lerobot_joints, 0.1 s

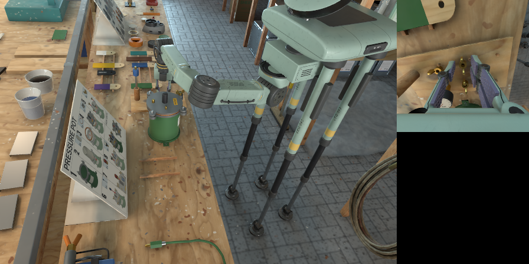R joints -11 105 88 107 75 87 21, 573 -329 36, 0 0 -100, -89 46 0, 33. Torso joints 596. Base. Camera 1034 755 879, -40 -62 -67, -88 46 10
{"j1.pos": -11.1, "j2.pos": 105.1, "j3.pos": 88.2, "j4.pos": 106.8, "j5.pos": 75.1, "j6.pos": 87.5, "j7.pos": 21.5, "grip.pos": 27, "t1.pos": 596.3, "forward.pos": 0.0, "left.pos": 0.0, "turn_left.pos": 0.0}

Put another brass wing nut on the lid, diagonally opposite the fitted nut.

{"j1.pos": -11.1, "j2.pos": 105.1, "j3.pos": 88.2, "j4.pos": 106.8, "j5.pos": 75.1, "j6.pos": 87.5, "j7.pos": 21.5, "grip.pos": 0, "t1.pos": 596.2, "forward.pos": 0.0, "left.pos": 0.0, "turn_left.pos": 0.0}
